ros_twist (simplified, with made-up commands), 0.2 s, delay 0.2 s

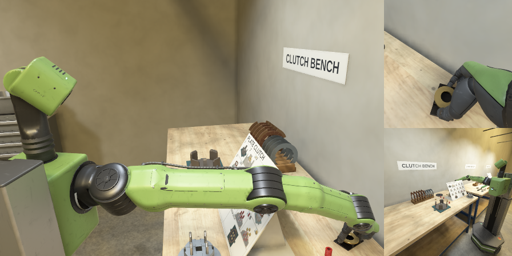R 360 -784 23, 29 19 -94, 58 -82 1, 35, tips 15 12 125, 15 81 125, 6 44 75, -10 40 66. Base. Camera -446 -488 646, 92 23 -32, 22 -97 -5

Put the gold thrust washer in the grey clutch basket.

twist: {linear: {x: 0.000, y: 0.000, z: 0.000}, angular: {x: 0.00, y: 0.00, z: 0.00}}
gripper: {position: 0.017}
thumb: {thumb_x: 0.007, thumb_y: 0.065, thumb_z: -0.015}
index: {index_x: 0.007, index_y: -0.062, index_z: -0.015}
middle: {middle_x: 0.000, middle_y: 0.000, middle_z: -0.005}
ring: {ring_x: 0.000, ring_y: 0.000, ring_z: -0.012}
cmd_vel: {linear: {x: 0.000, y: 0.000}, angular: {z: 0.00}}
